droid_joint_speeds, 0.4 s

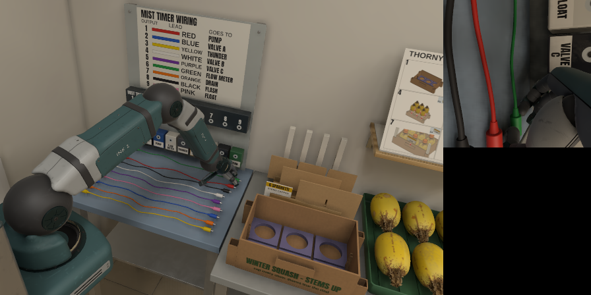R joints 6 65 82 -19 -55, 766 -95 1, 36 -53 -77, 83 56 0, 9, tips 17 30 106, 18 64 108, 6 43 74. Torso joints 705. Camera -190 -500 779, 76 39 -52, 50 -86 9

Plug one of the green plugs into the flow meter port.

[0.00, 0.00, 0.00, 0.00, 0.00, 0.98, 0.000, 0.006, 0.000, 0.001, -0.011, 0.000, 0.000, 0.000, 0.000, 0.000]
